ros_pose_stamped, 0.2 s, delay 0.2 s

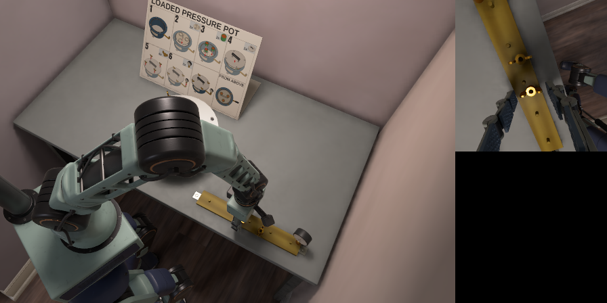R 370 -177 43, 0 0 -100, -95 -30 0, 56. Camera 124 -408 1072, 30 37 -88, 78 -62 0
pose: {position: {x: 0.3701, y: -0.1769, z: 0.0431}, orientation: {x: -0.807, y: 0.591, z: 0.000, w: 0.001}}
gripper: {position: 0.0560}

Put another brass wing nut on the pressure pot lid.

pose: {position: {x: 0.3712, y: -0.1776, z: 0.0403}, orientation: {x: -0.807, y: 0.590, z: 0.000, w: 0.001}}
gripper: {position: 0.0290}
